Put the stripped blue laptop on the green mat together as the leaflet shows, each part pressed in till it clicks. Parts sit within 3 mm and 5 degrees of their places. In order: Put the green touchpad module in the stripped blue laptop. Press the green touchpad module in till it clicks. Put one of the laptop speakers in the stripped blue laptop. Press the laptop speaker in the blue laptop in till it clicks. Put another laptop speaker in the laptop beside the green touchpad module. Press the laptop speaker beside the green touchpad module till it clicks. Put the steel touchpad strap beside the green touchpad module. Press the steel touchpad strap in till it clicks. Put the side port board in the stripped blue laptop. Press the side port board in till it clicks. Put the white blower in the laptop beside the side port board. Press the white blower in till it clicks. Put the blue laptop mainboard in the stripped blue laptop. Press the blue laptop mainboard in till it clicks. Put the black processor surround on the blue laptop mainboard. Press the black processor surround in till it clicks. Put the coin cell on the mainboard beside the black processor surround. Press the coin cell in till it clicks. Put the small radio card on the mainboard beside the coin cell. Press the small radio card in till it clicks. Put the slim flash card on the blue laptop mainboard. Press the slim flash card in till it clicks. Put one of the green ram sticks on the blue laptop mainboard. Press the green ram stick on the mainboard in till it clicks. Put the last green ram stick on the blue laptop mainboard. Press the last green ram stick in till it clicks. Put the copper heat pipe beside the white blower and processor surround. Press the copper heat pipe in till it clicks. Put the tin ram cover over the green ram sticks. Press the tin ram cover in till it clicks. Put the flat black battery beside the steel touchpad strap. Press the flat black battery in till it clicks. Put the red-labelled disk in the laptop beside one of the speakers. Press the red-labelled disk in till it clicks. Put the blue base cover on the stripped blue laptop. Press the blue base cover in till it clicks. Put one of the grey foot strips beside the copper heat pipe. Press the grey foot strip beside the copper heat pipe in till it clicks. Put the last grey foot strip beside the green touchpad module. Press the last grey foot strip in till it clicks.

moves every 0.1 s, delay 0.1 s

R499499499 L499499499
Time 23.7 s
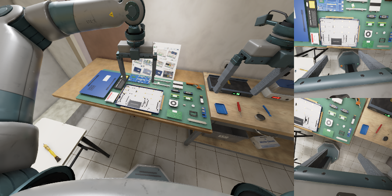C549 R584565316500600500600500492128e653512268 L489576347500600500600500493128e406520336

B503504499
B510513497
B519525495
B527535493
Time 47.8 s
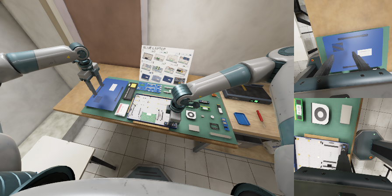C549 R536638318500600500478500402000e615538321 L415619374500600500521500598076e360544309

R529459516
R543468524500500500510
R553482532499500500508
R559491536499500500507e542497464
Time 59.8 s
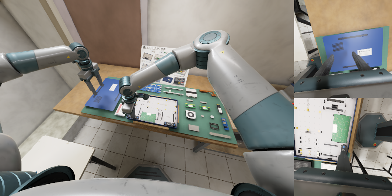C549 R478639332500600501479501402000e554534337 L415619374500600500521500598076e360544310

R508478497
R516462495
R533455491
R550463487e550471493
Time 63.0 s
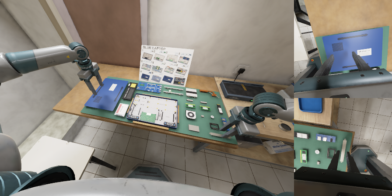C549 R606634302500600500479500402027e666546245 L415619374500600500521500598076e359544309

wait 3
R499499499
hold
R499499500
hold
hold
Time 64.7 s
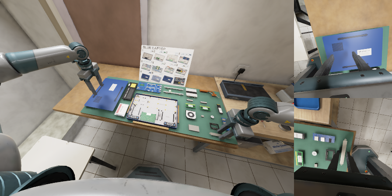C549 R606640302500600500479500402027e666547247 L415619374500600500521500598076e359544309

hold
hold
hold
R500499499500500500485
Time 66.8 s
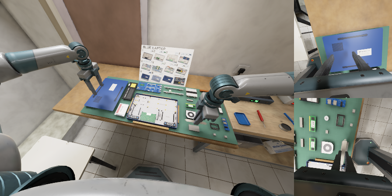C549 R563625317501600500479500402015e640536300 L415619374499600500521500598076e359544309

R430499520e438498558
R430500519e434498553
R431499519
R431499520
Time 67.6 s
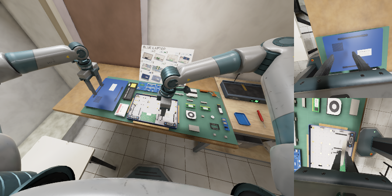C549 R518626330501600499479500402015e597536329 L415619373500600500521500598076e360544308

R454514512
R468521508
R482524505
R492523502
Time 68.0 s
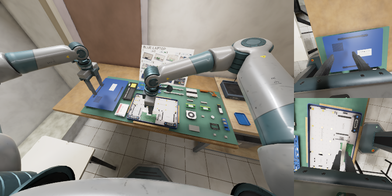C549 R504631334501600499479500402015e585540333 L415619373500600500521500598076e360544308

R498518500
hold
hold
hold
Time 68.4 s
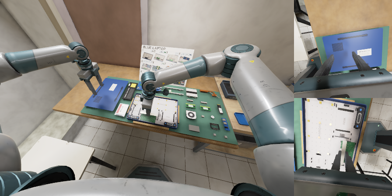C549 R503636335500600500479500402015e584544334 L415619373500600500521500598076e360544308

hold
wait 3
R502499498
hold
hold
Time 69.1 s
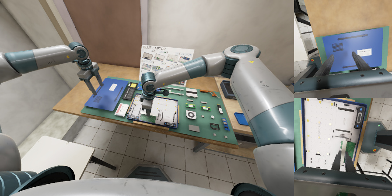C549 R503636335500600500479500402015e584544334 L415619373500600500521500598076e360544308

hold
hold
R501499499
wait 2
R500502500500501500500
R500505500
R500507500
R500507499
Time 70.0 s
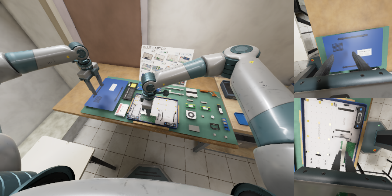C549 R503637335500600500478500402015e584545334 L415619373500600500521500598076e360544308

R501505499
R501504499
hold
R501500499500500500504
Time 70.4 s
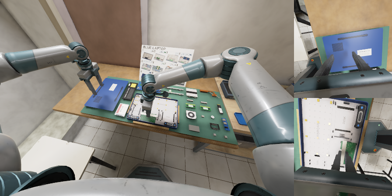C549 R503639335500600500478500402015e584546334 L415619373500600500521500598076e360544308

hold
hold
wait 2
R501496499
R501494499
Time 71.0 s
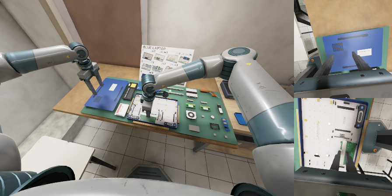C549 R503639335500600500478500402019e584546334 L415619373500600500521500598076e360544308

R501494499
hold
R502498499
hold
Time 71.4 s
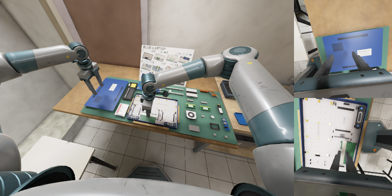C549 R503638335500600500478500402019e584545334 L415619373500600500521500598076e360544308

R501499499500500500481
hold
hold
hold
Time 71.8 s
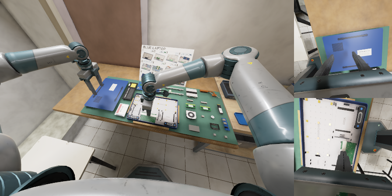C549 R503638335500600500478500402000e584545334 L415619373500600500521500598076e360544308

R501501498
R501505498
R501509498
R501511499
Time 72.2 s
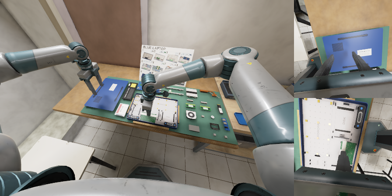C549 R503639335500600499478500402000e584546334 L415619373500600500521500598076e360544308

R501513499
R501517499
R501518499
hold
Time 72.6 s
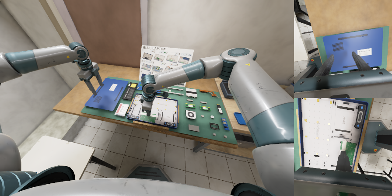C549 R503640336500600500478500402000e583547335 L415619374500600501521500598076e360544310

hold
hold
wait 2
R501507499e500502500 Le501499501
R502495499e502493500
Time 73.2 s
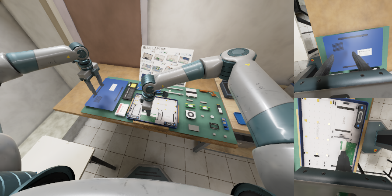C549 R503640336500600500478500402000e583547335 L415619374500600500521500598076e360544310

R505478499 Le500501500
R511462498
R527456495501500501500e529471490
R543459493e545471484
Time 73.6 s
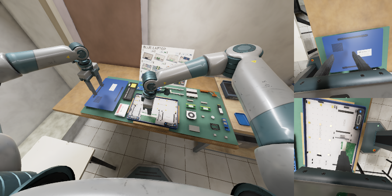C549 R506631334500600500478500402000e588540332 L415619373500600500521500598076e360544308

R557473492e555481479
R565485493500500500510e562488474
R568494493499500500507
R569498492
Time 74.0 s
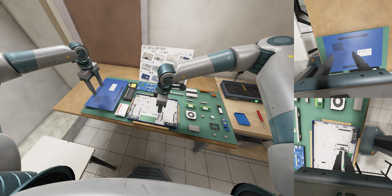C549 R522624333499600500478500402008e602535327 L415619373500600500521500598076e360544309

R569499491500500499506
R570500491500500499512e561502459
R570500491e559501455
R570500492500500500506e556502451
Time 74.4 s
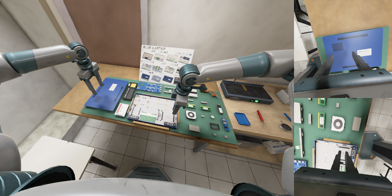C549 R547624331500600500478500402016e628535312 L415619373500600500521500598076e359544308

R570500492e553503448
R569499492500500499505
R569500491
R569500491500500499506
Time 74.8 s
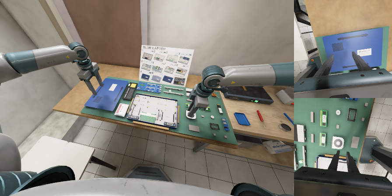C549 R570624328500600500478500402027e645537294 L415619374500600500521500598076e359544309

R569500491
R569499492500500500505e534507440
R569499492e529507442
R568500492500500499506e524507446
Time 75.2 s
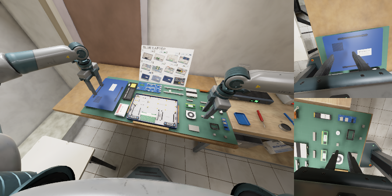C549 R592624326499600500478500402038e657539274 L414619374500600500521500598076e359544309

R567500492 L500499499
R565502492500500499500
R560506492
R552510493
